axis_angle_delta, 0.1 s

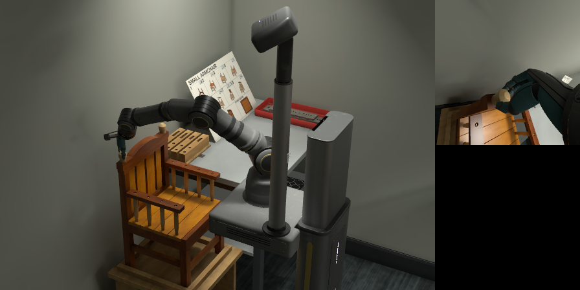R 609 63 525, 0 2 -100, 71 -71 -1, 23, tips 12 21 105, 18 57 106, 3 56 105. Base. Camera -811 1866 1782, 43 -77 -47, -87 -49 0

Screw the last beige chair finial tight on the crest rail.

position: 0.0 0.0 0.1; rotation: -0.03 0.01 -1.00 26.5; gripper: 0.8; thumb: 0.2 1.3 -0.3; index: 0.0 -0.9 -0.2; middle: 0.1 -0.3 -0.1
base: 0.0 0.0 0.0
